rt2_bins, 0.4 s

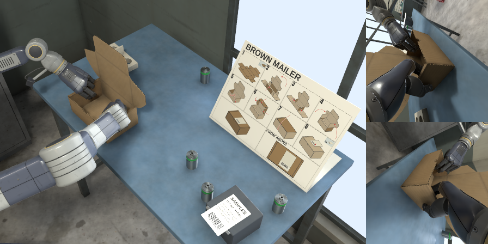R 644 -58 843, 52 0 -86, -1 100 0, 6, tips 15 42 122, 23 64 123, 6 63 124, -10 43 56, -22 42 51. L 639 144 843, 52 1 -86, -1 100 0, 5, tips 14 -34 125, 23 -54 125, 6 -54 124, -10 -42 57, -21 -40 53. Base. Camera 185 -862 1864, 45 49 -75, 74 -67 0

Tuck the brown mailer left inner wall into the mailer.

0 134 139 128 128 127 125 255 128 128 128 128 128 128 128 128 128 128 128 128 128 128 128 136 139 128 127 128 125 255 128 128 128 128 128 128 128 128 128 127 128 127 128 128 127 128 128 128
